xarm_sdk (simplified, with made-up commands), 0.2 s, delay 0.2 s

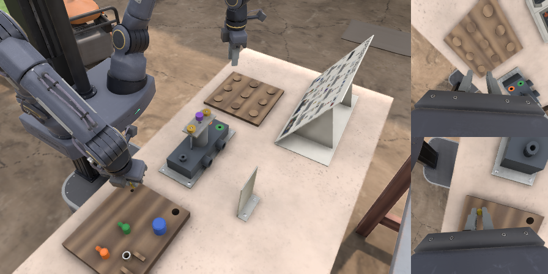R 446 -247 66, -9 24 -97, 94 35 0, 11. L 459 285 176, 0 0 -100, 72 -70 0, 31. Base. Camera 890 -570 806, -36 57 -73, 84 54 1
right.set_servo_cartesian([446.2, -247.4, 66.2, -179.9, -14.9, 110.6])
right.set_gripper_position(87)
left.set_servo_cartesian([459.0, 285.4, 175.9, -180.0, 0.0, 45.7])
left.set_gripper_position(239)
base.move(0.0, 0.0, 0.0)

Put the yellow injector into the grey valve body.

right.set_servo_cartesian([475.5, -178.6, 89.3, -179.9, -14.9, 110.6])
right.set_gripper_position(51)
left.set_servo_cartesian([459.2, 285.7, 175.7, -180.0, 0.0, 45.7])
